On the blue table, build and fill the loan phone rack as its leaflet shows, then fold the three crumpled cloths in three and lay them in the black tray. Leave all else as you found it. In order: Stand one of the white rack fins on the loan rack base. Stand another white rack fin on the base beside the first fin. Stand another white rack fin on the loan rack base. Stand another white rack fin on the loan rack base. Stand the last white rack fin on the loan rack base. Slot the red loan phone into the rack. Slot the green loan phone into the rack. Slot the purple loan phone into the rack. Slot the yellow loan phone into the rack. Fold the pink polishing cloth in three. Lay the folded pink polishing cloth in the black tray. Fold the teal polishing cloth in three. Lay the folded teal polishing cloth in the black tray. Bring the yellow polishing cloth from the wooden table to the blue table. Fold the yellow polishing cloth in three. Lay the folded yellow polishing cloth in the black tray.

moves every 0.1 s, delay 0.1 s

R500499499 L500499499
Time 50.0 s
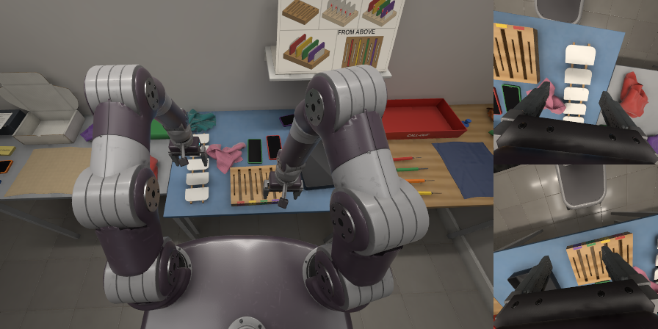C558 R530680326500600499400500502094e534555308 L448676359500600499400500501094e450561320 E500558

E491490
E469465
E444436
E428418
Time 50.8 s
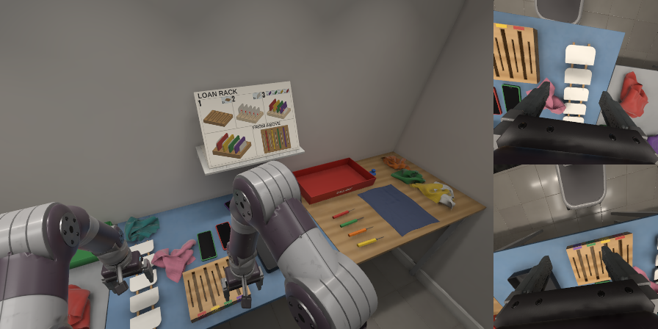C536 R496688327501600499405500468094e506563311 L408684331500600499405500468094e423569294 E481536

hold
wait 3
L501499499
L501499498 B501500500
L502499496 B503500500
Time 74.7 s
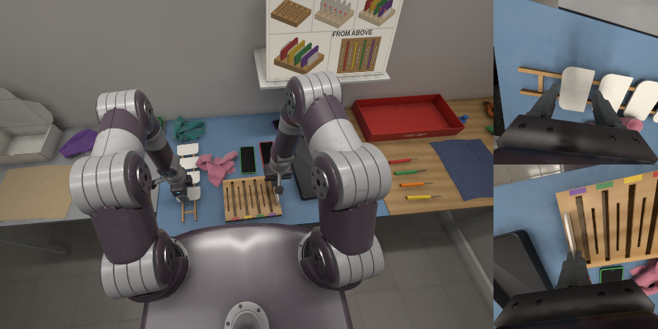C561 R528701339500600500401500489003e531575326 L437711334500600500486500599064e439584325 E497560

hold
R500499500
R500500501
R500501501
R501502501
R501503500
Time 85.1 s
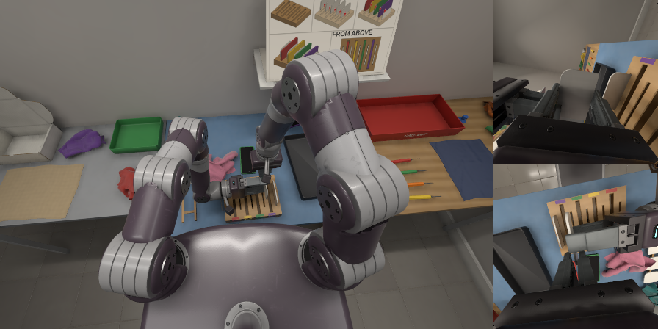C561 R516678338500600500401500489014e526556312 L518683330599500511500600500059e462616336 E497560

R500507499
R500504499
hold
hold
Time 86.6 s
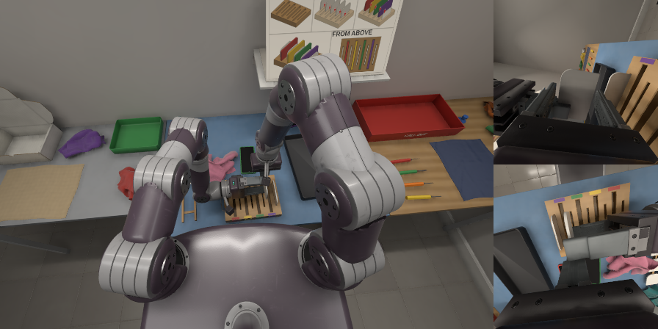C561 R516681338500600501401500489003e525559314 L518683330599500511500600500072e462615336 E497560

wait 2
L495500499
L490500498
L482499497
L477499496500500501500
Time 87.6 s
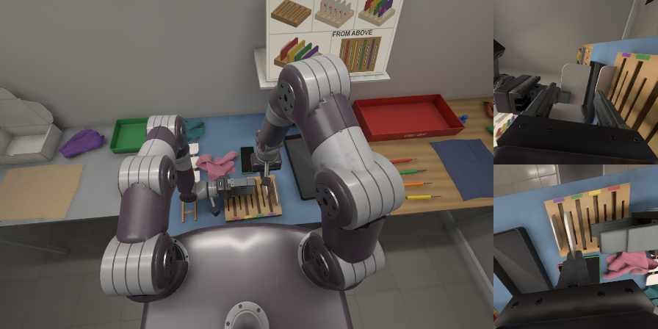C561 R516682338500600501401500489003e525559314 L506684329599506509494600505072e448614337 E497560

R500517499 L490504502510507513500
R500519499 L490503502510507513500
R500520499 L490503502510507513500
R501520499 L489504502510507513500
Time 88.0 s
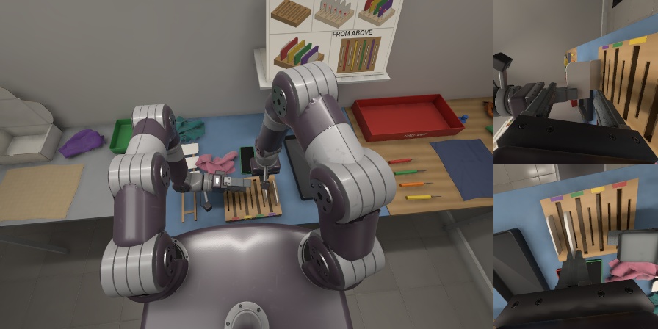C561 R516690338501600500401501489003e523565318 L501686330597523500477595521072e444604336 E497560

R500520500 L489504502510508513500
R500519499 L489503502510508513500
R501514499 L489503502510507513500
R501509499 L489503503510507513500
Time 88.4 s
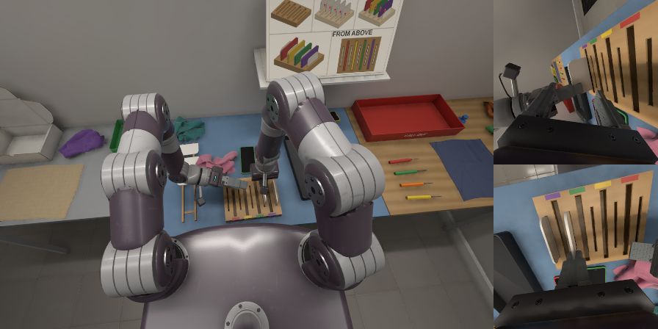C561 R516699338501600500401501489003e522573322 L496688332591542495463584539072e443595335 E497560

L489503503510507513500
R500500499 L489503503510507513500
L489503502510507513500
L488503503510507513500
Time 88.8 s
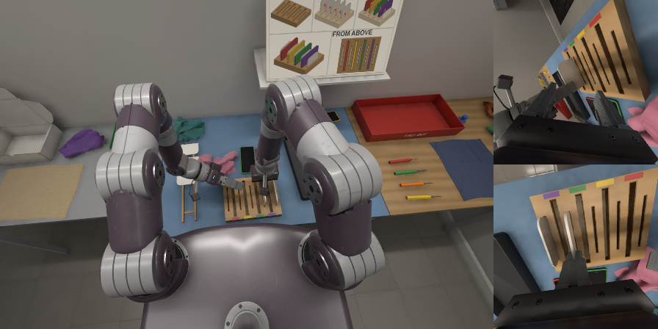C561 R516701338500600501401500489003e521575323 L491689333580560494453569555072e444586333 E497560

L488503503510507513500
L488503503509507513500
L488503504510507513500
L488503504510507513500
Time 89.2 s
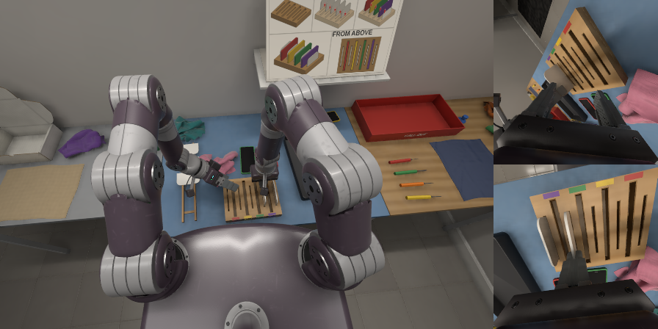C561 R516701338500600501401500489003e521575323 L485691335567574496448550570072e446579331 E497560

L488502503510507513500
L488502504510507513500
L488502505510506513500
L487502504510506513500
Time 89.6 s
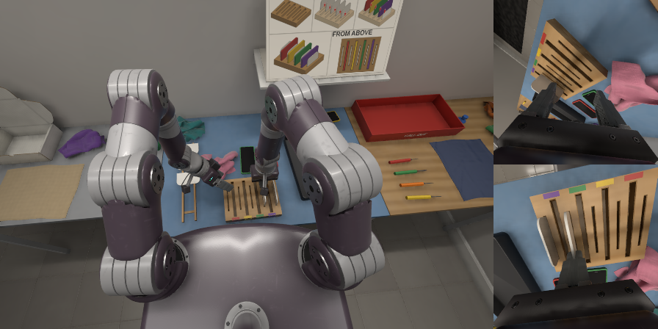C561 R516701338500600501401500489003e521575323 L479693338551586503449528582072e449574328 E497560

L487502504510507513500
L488502505510507513500
L488501505510507513500
L487500504510507514500
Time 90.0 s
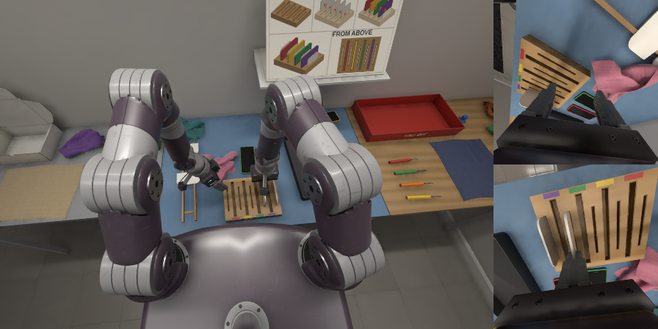C561 R516701338500600501401500489003e521575323 L474694340535593512455505589072e453571324 E497560

L487500505510507514500
L488500505510507513500
L488500505510507513500
Re500500501 L487500505510507513500e505507473
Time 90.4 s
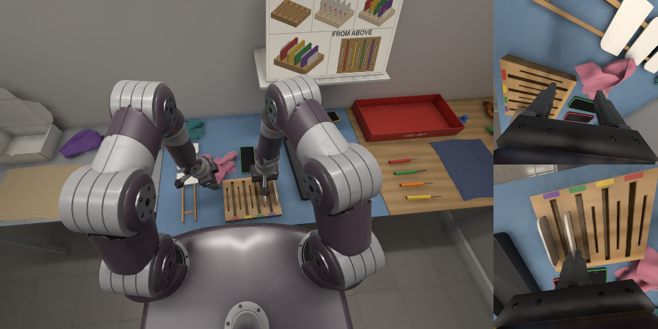C561 R516701338500600501401500489003e521575323 L468694343518595524466483593072e456570316 E497560

L488500504510507513500
L487500505510507513500
L484501505506506511500
L479504506501505509497
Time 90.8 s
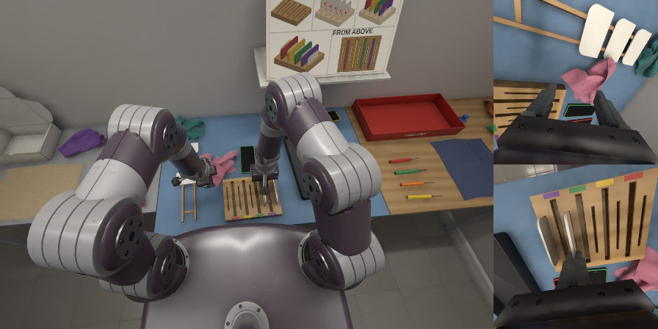C561 R516700338500600501401500489003e521574324 L462694346503593537481465592072e457573304 E497560

L472507508494503505500
L467509508487501502500
L466509508485500500500
L467509507485500499495
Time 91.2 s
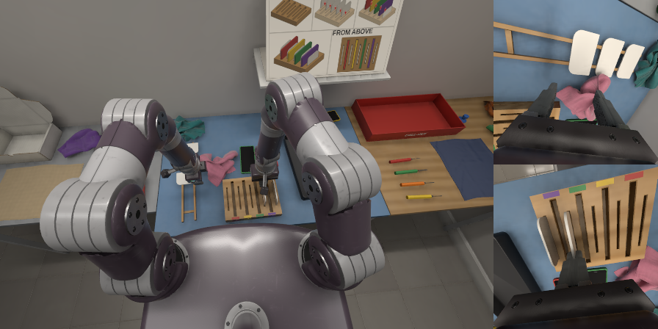C561 R516700338500600501401500489003e521574323 L450697349499597525486475596069e452575310 E497560

L468510505485500500500
L469512504485500500500
L477516504489499501500
L488521502495499501500
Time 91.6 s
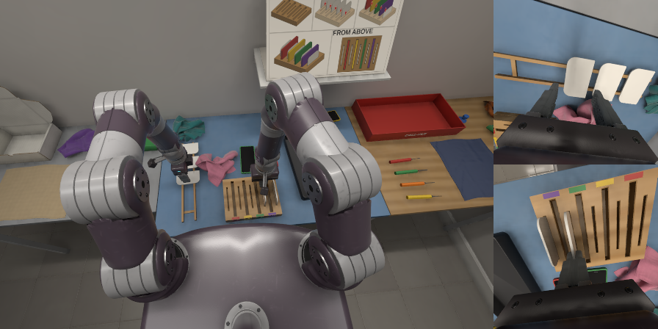C561 R516700338500600501401500489003e521574323 L437703353501600503486498599064e442580321 E497560

L496519500
L500513499
L501506499
hold
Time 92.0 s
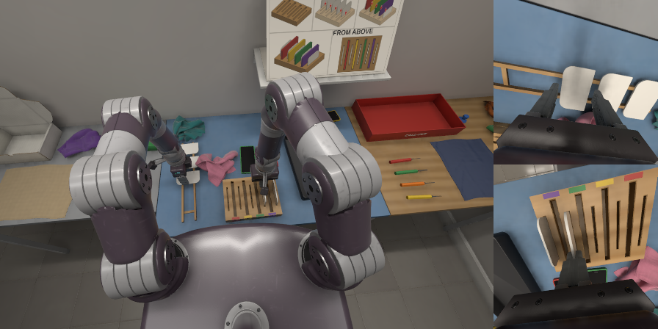C561 R516700338500600501401500489003e521574323 L435710353500600500486500599064e440588325 E497560

L500500499
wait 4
R501499499
hold
hold
R501500499
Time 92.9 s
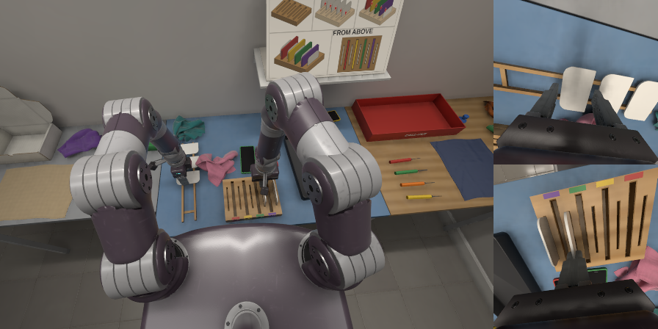C561 R516700338500600501401500489003e521574323 L435711353500600500486500599064e440589325 E497560

hold
R501501499
R500503500
R500504500
R500504499
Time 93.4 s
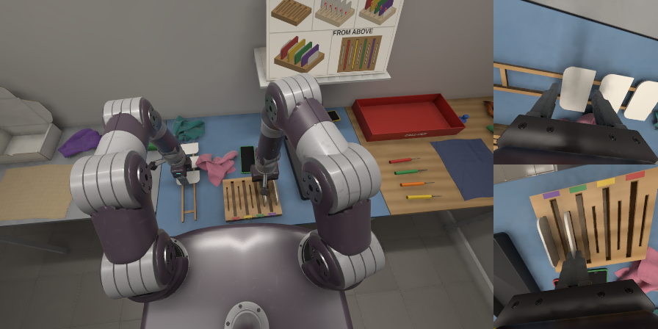C561 R516701338500600501401500489003e521575324 L435711353500600500486500599064e440589325 E497560

R501503499
R501503499
R501504499
R501504499
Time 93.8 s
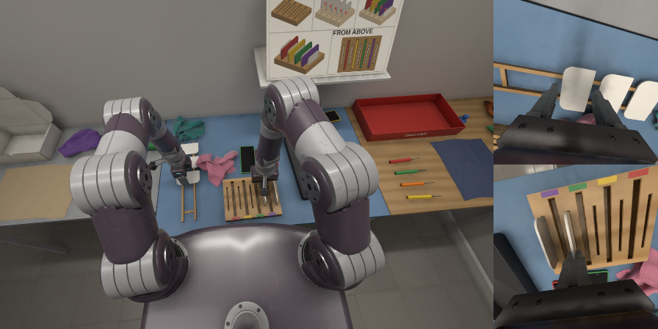C561 R516703338500600501401500489003e521577324 L435711353500600500486500599064e440589325 E497560

R501504499
R501504499
R501503499
R501503499
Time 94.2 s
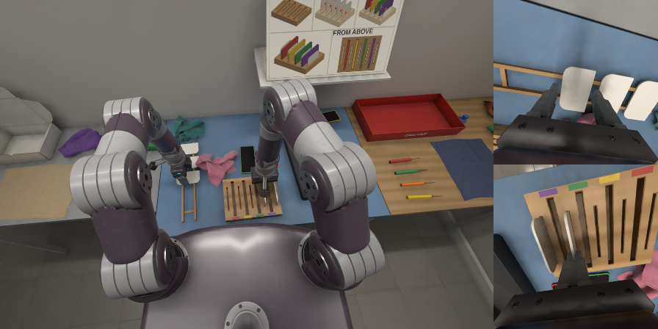C561 R516705338500600501401500489003e521579325 L435711353500600500486500599064e440589325 E497560

R501504499
R501503499
R501499499500500500500
hold
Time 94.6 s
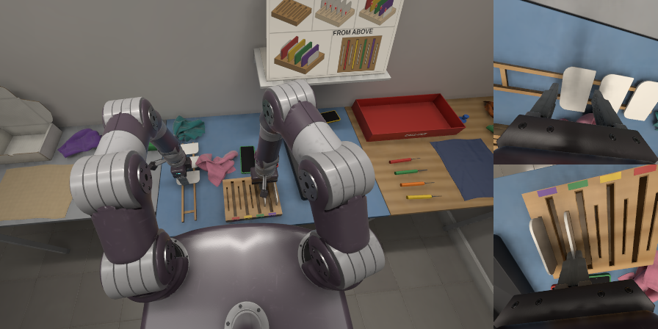C561 R516706338500600500401500489003e521580326 L435711353500600500486500599064e440589325 E497560

hold
hold
hold
hold
R501499499500500500510
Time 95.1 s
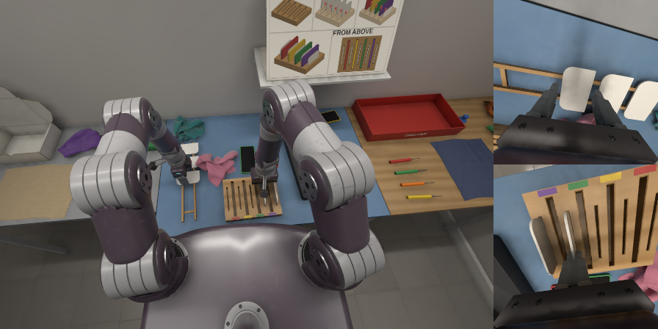C561 R516706338500600500401500489003e521580325 L435711353500600500486500599064e440589325 E497560

R501499499500500500509 L501500499
L501501499
L501503500
L501504500
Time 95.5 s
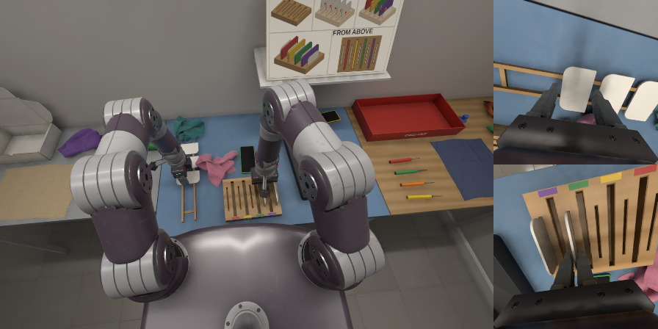C561 R517706338500600500401500489012e521580326 L435711353500600500486500599064e440589325 E497560

L501504500
L501504499
L501504499
L500504499
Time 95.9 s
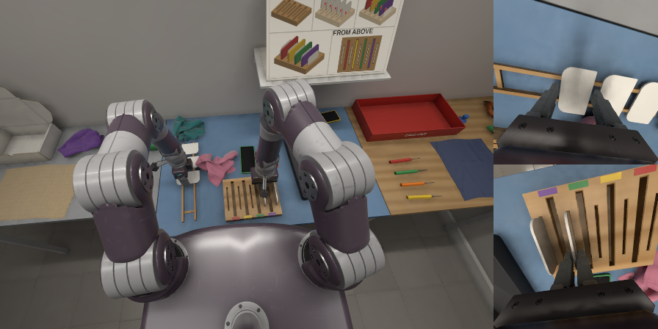C561 R517706338500600500401500489012e521580325 L435713353500600500486500599064e440591326 E497560

L500504499
L500505499
L501504499
L501503499
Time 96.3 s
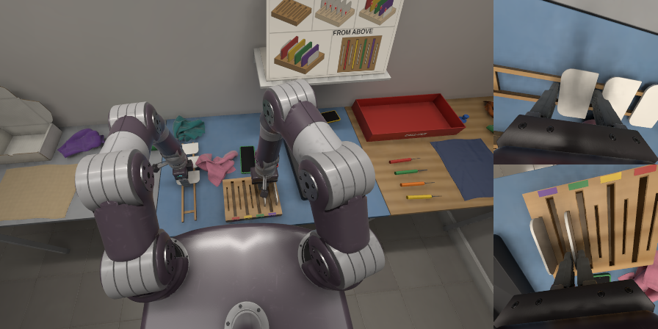C561 R517706338500600500401500489012e521580325 L435716353500600500486500599064e440593326 E497560

hold
L500500499
hold
hold
L501499500500500500484
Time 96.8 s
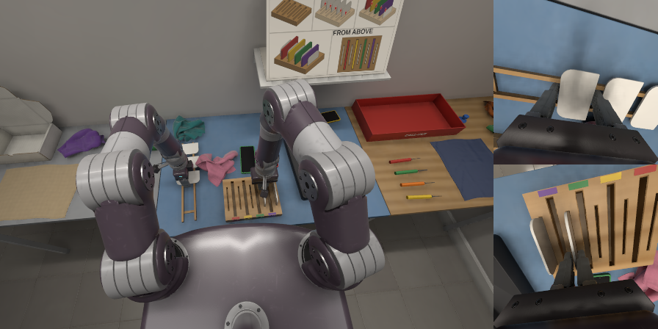C561 R517706338500600500401500489012e521580326 L435717353500600500486500599064e440594326 E497560

hold
hold
hold
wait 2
R500496499 L500494499
